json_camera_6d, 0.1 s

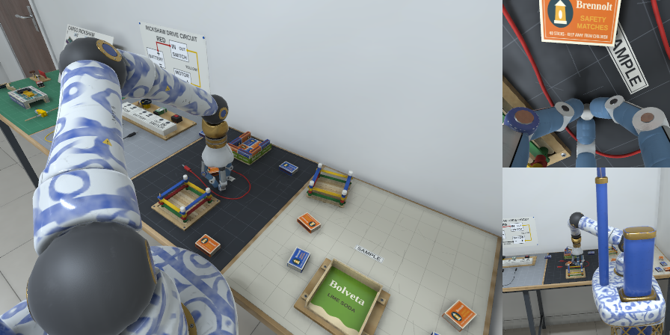R -96 51 915, 0 80 60, 99 9 -12, 8, tips 0 -11 146, 11 6 146, -10 6 147. Base. Camera 614, 0 -79 -61
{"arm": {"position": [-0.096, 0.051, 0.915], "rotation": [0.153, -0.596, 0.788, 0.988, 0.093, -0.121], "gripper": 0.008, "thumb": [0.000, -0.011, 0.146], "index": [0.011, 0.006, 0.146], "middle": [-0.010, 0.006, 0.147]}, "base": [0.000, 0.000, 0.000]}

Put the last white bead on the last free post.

{"arm": {"position": [-0.098, 0.031, 0.899], "rotation": [0.127, -0.599, 0.791, 0.992, 0.077, -0.101], "gripper": 0.000, "thumb": [0.000, -0.001, 0.141], "index": [-0.002, -0.001, 0.138], "middle": [0.003, -0.002, 0.138]}, "base": [0.000, 0.000, 0.000]}
